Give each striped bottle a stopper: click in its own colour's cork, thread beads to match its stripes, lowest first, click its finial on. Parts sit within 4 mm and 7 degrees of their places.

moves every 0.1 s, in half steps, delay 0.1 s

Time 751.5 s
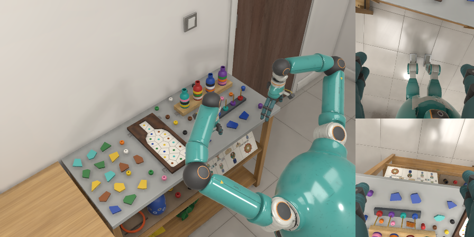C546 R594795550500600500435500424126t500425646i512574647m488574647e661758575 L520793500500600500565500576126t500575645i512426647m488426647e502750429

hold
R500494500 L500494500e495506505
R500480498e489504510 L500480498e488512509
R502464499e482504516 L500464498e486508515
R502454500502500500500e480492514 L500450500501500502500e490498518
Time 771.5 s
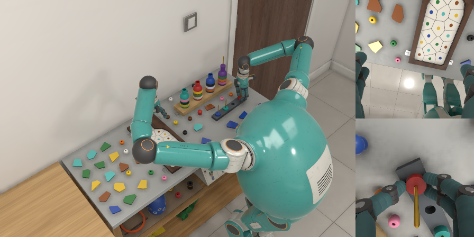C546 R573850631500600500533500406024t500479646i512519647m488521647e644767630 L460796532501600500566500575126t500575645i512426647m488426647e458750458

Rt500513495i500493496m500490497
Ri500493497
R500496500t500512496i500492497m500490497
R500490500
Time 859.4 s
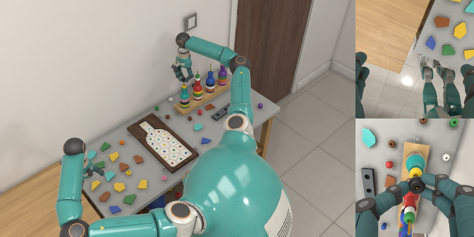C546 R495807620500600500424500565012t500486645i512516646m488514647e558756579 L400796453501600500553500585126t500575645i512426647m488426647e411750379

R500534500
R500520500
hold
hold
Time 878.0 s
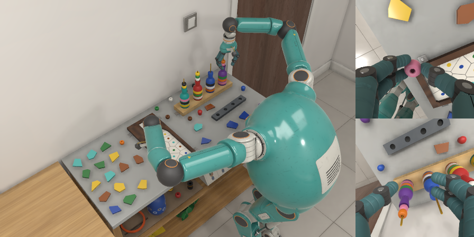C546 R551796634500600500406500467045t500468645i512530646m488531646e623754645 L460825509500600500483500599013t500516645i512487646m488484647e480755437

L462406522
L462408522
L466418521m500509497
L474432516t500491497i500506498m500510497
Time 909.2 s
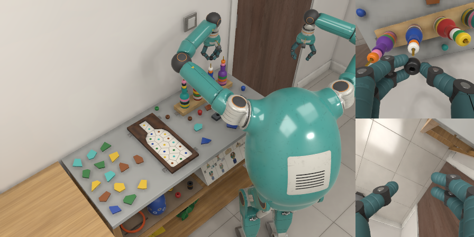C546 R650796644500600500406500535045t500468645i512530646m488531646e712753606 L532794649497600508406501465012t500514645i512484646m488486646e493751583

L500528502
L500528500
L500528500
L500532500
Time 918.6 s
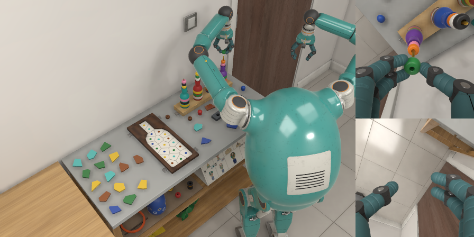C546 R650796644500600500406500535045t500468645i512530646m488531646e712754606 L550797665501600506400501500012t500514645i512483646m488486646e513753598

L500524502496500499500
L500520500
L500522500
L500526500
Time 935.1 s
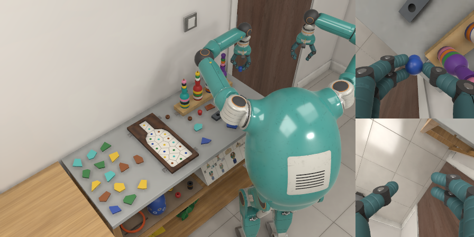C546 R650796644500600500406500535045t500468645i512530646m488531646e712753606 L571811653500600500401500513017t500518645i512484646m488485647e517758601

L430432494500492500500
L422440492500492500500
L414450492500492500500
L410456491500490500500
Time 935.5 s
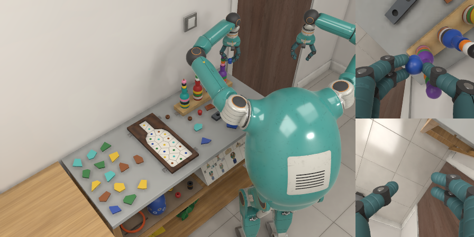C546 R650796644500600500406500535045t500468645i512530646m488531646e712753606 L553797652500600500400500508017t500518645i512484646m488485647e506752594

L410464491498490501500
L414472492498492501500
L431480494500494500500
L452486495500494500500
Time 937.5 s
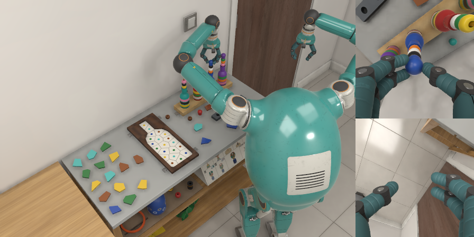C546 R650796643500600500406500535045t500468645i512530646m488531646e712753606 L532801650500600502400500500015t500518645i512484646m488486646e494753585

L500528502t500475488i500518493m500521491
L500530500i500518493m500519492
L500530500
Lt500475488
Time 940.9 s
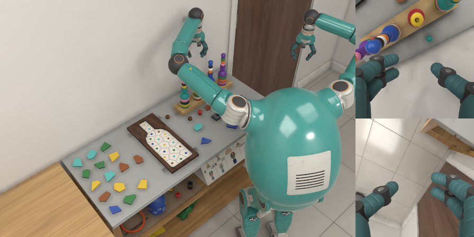C546 R649796644500600500406500535045t500468645i512530646m488531646e712753606 L510789650499600504401500488044t500532645i512470646m488470646e489750579

L438572500502492500500
L467594501
L487604501500498502500e484532488
L498606501
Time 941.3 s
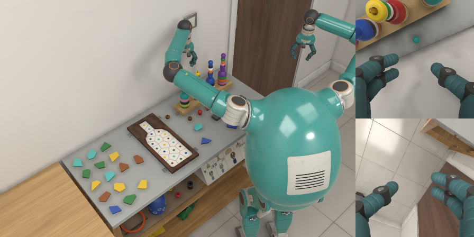C546 R649796644500600500406500535045t500468645i512530646m488531646e712753606 L498809650499600505402500483045t500532645i512470646m488470646e482758574

L500606502
L499608504
L493604511
L488598516
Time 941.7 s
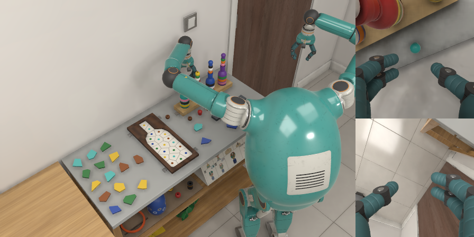C546 R649796644500600500406500535045t500468645i512530646m488531646e712753606 L498830650499600505402499482045t500532645i512470646m488470646e482764574

L491576510
L497552503
L500526500
hold
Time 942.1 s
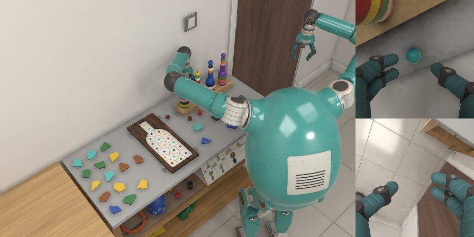C546 R649796644500600500406500535045t500468645i512530646m488531646e712753606 L496845652499600505402500482045t500532645i512470646m488470646e483772577

L500500500
hold
Lt500496500i500504500m500504500
L500508500t500495500
L500516500t500495500i500504500m500505500
L500522500t500495500i500504500m500504500
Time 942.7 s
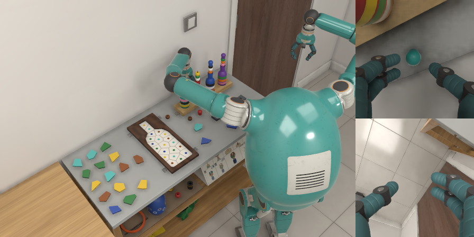C546 R650796644500600500406500535045t500468645i512530646m488531646e712753606 L496847652499600505402500482037t500527645i512473646m488473646e483774577

L500524500t500495500i500504500m500504500
L500524500t500495500i500504500m500504500
L502520500t500495500i500504500m500504500
L502512500t500495500i500504500m500504500
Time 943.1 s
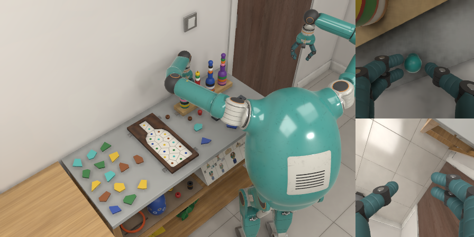C546 R649796644500600500406500535045t500468645i512530646m488531646e712753606 L496852652499600505402500482027t500521645i512478646m488478646e483776577

Lt500495500i500504500m500504500
Lt500495500i500504500m500504500
Lt500499500i500499500m500504500
Lt500501500m500504500
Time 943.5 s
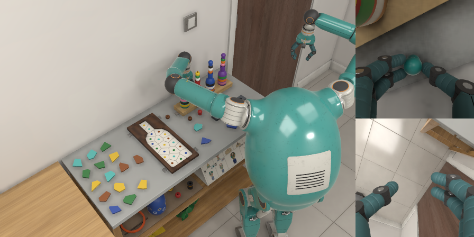C546 R649796644500600500406500535045t500468645i512530646m488531646e712753606 L497853652499600505402500482020t500518646i512480647m488481646e483776577

Lt500496499i500502500m500501500
Lt500489496i500507498m500505498
Li500508498
Lt500492497i500506498
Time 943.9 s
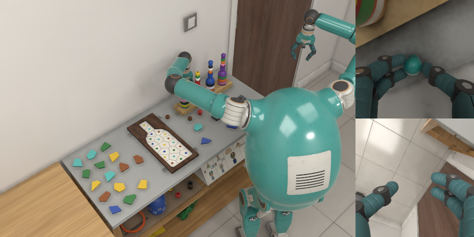C546 R649796644500600500406500535045t500468645i512530646m488531646e712753606 L496853652499600505402500482018t500516645i512480646m488482647e483776577

Lt500491497i500508498m500507498
L500496500t500490496i500509497m500508497
L500490500
L500474500t500489496m500508497
L500456500
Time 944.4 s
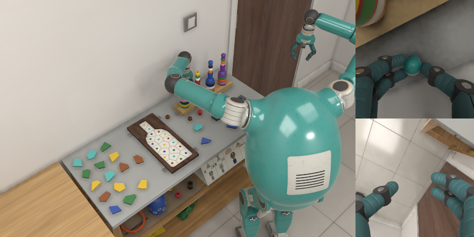C546 R649796644500600500406500535045t500468645i512530646m488531646e712753606 L496852652499600505402500482017t500516645i512481646m488483646e483776577

L500430500
L500412498e494456488
L501402494500500498500e494452488
L499402487e493458486
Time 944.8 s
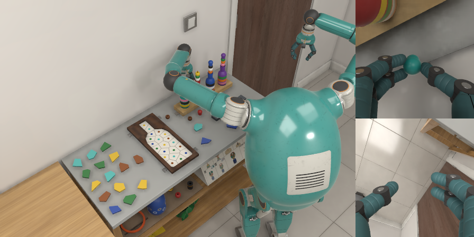C546 R649796644500600500406500535045t500468645i512530646m488531646e712753606 L497835652499600505402500482017t500516645i512481646m488483646e482766575

L499404479e490460479
L499408471e489458475
L497410460
L496418448
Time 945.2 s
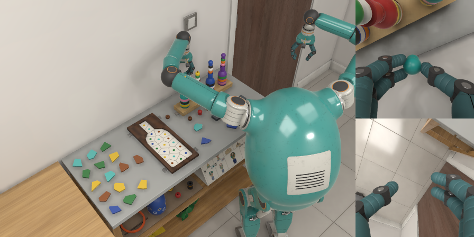C546 R649796644500600500406500535045t500468645i512530646m488531646e712754606 L496816648499600506402500482017t500516645i512481646m488483646e480759571

L496426437
L495432431t500488495i500510497m500509497
L495442425t500487494i500512496m500511496
L495452423t500485494i500513496m500512496
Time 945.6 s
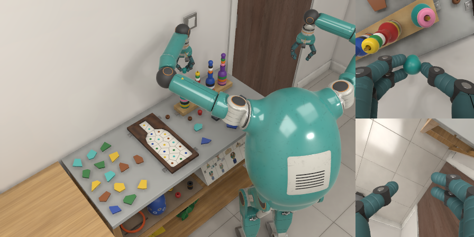C546 R649796644500600500406500535045t500468645i512530646m488531646e712754606 L495799635499600506402500482017t500516645i512481646m488483646e476753560

L496466437
L497478458
L499490479
hold
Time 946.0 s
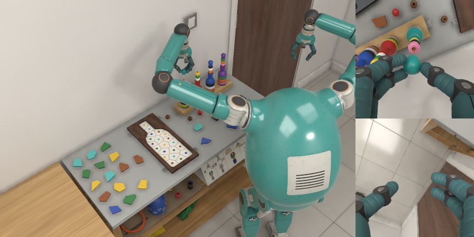C546 R649796644500600500406500535045t500468645i512530646m488531646e712754606 L494791621499600506402500482016t500515645i512481646m488483646e472750548

hold
L500516502496500501500t500482492i500515495m500514495
L499532504493500504500t500477488i500520492m500518492
L499536504t500476488m500519492
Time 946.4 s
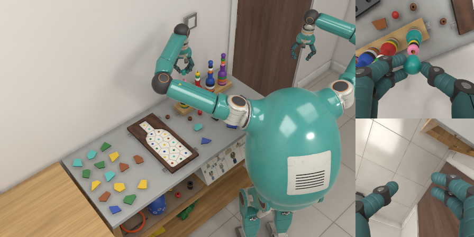C546 R650796644500600500406500535045t500468645i512530646m488531646e712753606 L494792620499600504402500482016t500515645i512481646m488483646e472750548

L500532502i500520492
L500526500t500476488m500519492
L500520500t500481491i500516494m500515494
L500518500t500483493i500515495m500513495
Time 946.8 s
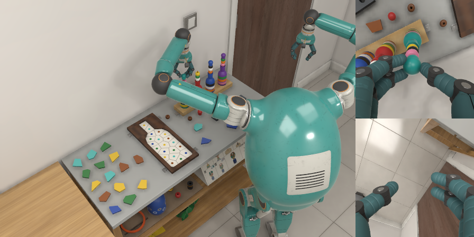C546 R649796644500600500406500535045t500468645i512530646m488531646e712754606 L494799621497600502402498482015t500515645i512481646m488483646e472752549

L500516500
L500516500t500482492i500516494m500514495
L500524500t500479490i500518493m500516494
L500528500t500477488i500519492m500518493
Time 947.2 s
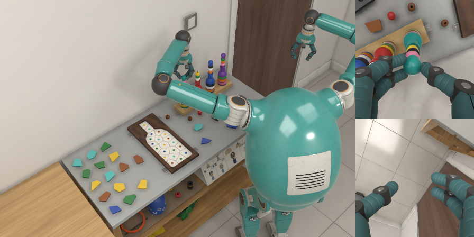C546 R650796643500600500406500535045t500468645i512530646m488531646e712753606 L494801621498600503402498482016t500515645i512482646m488484646e471752548

L498532500t500475487i500520493m500518493
L498532500i500519493
hold
L498524500
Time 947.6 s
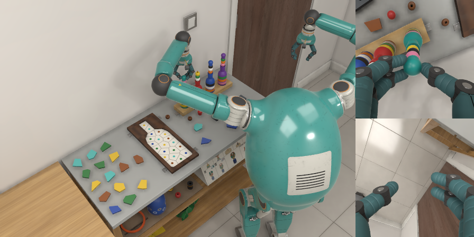C546 R650796643500600500406500535045t500468645i512530646m488531646e712754606 L494801621498600504402498482015t500515644i512482645m488484645e471752548

L500516500
L500508500
L500498500
L500492500
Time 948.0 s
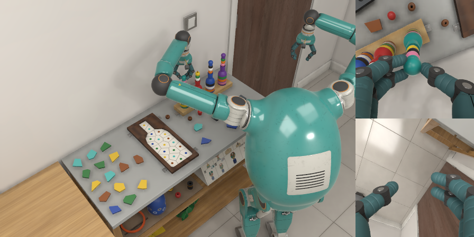C546 R650796644500600500406500535045t500468645i512530646m488531646e712754606 L494801621498600503402498482015t500515644i512482645m488484645e471752548

L500486500
L500486500t500478489i500518493m500517493
Lt500475487i500520492m500519492
Lt500480491i500516494m500515494
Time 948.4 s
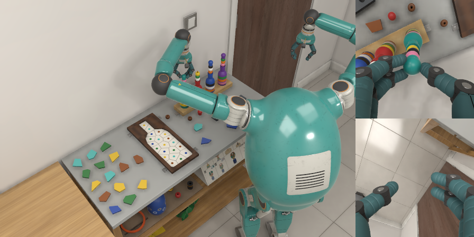C546 R650795644500600500406500535045t500468645i512530646m488531646e712754606 L494799621498600502402498482015t500515644i512481646m488484646e472752549

hold
hold
L500504500t500482492i500514495m500513495
L500508500t500480490i500516494m500515494
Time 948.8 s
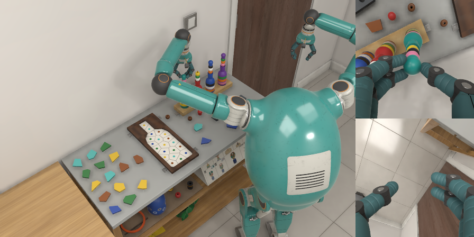C546 R650796644500600500406500535045t500468645i512530646m488531646e712753606 L494799621498600502402498482016t500515645i512481646m488484646e472752549

L500508500t500481491i500515495m500514495
L500508500t500480490i500516494m500515494
Lt500477489i500518494m500517494
Lt500480490i500516494m500515494
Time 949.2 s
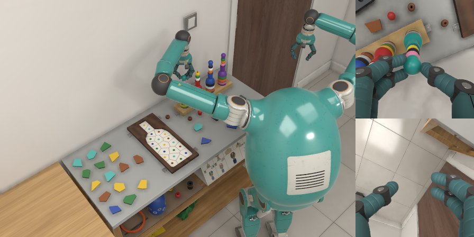C546 R650796644500600500406500535045t500468645i512530646m488531646e712753606 L494801621498600502402498482015t500515645i512482646m488484646e471752549

Lt500477489i500518494m500517494
Lt500475487i500520492m500519492
Lt500481491i500515495m500514495
Lt500493498i500505499m500505499
L500502500500498500500t500501500i500499500m500499500
Lt500502500i500498500m500498500
L500500500t500503500i500497500m500497500
L500480498t500504500i500496500m500496500e503490503
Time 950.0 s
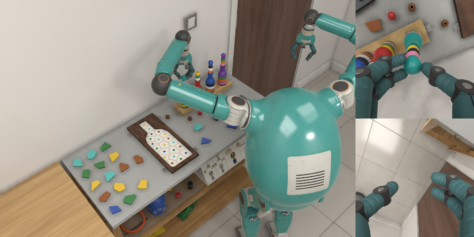C546 R650796644500600500406500535045t500468645i512530646m488531646e712754606 L494801621498600502402498481020t500518645i512480646m488482646e471752549

L510460494t500514500i500487500m500488500e505484503
L536458479498502500500i500491500e504484499
L562474463t500509500i500494500
L576500456499500498500
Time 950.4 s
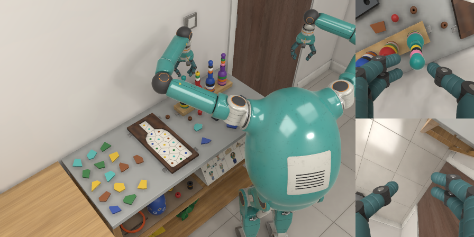C546 R649796644500600500406500535045t500468645i512530646m488531646e712753606 L500794617498600501402498482042t500530646i512470646m488472646e472749548

L576530456497498497500
L559562466497500497500
L537586480
L517598490
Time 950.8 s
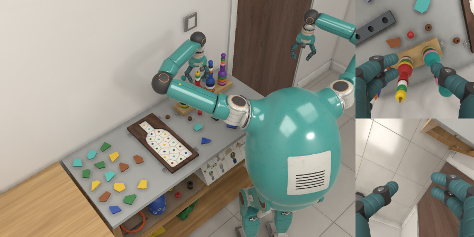C546 R650796644500600500406500535045t500468645i512530646m488531646e712753606 L513800610499600500402499482045t500532646i512470646m488470646e472750548

L505600497
L500602502
L498602501
L498602500e501522515
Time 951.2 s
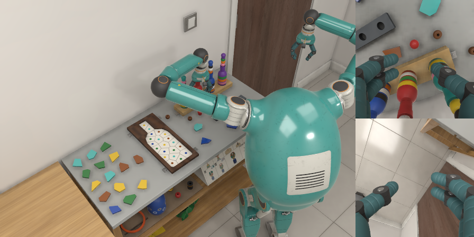C546 R649796644500600500406500535045t500468645i512530646m488531646e712753606 L516822608500600500402499482045t500532646i512470646m488470646e471756549

L500596500e498526516
L500574502e501526515
L498550500
L498524500
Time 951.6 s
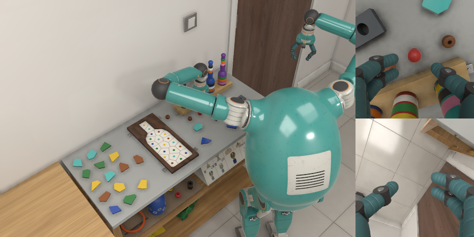C546 R650796644500600500406500535045t500468645i512530646m488531646e712753606 L516843608500600499402500482045t500532646i512470646m488470646e471762552

hold
hold
hold
hold
L500506502t500496500i500504500m500503500
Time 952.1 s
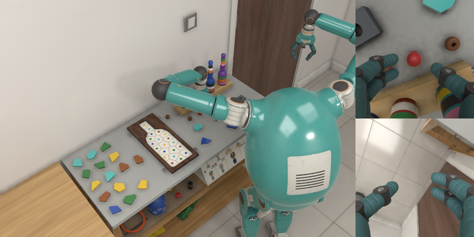C546 R650796644500600500406500535045t500468645i512530646m488531646e712753606 L515846608500600500402500482045t500532646i512470646m488470646e470763553

L500516502t500495500m500504500
L500522502t500495500i500505500
L500524502t500495500i500504500m500504500
L500522500t500495500i500504500m500504500
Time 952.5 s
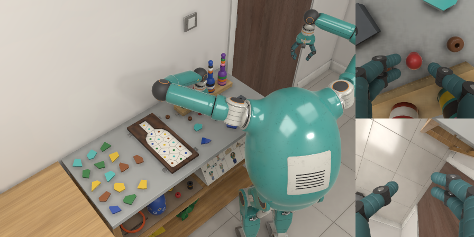C546 R649796644500600500406500535045t500468645i512530646m488531646e712753606 L515849608500600500402500482036t500527646i512474646m488473646e471764554

L500518500t500495500i500504500
L500510500t500495500i500504500m500504500
Lt500495500i500504500m500504500
Lt500495500i500504500
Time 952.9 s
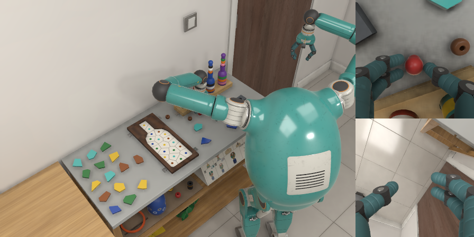C546 R649796644500600500406500535045t500468645i512530646m488531646e712753606 L515852608500600500402500482024t500520646i512479646m488478646e471766554

Lt500495500i500504500m500504500
Lt500497500i500501500
Lt500501500i500499500m500504501
Lm500504501
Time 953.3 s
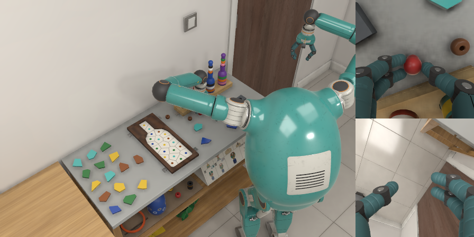C546 R649796644500600500406500535045t500468645i512530646m488531646e712753606 L515852608500600500402500482020t500517646i512480647m488481646e471766554

Lm500501500
Lt500492498i500505499m500502499
Lt500487496i500508498m500504498
L500498500t500491497i500506498
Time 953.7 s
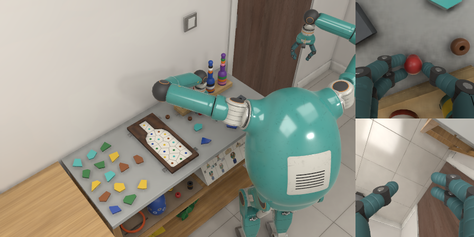C546 R649796644500600500406500535045t500468645i512530646m488531646e712753606 L515852608500600500402500482017t500516645i512480647m488483647e471766554

L500492500t500492497i500508498m500506498
L500474500t500491496i500509497m500508497
L500454500t500490496i500510497
L500430500t500489496i500511497m500509497
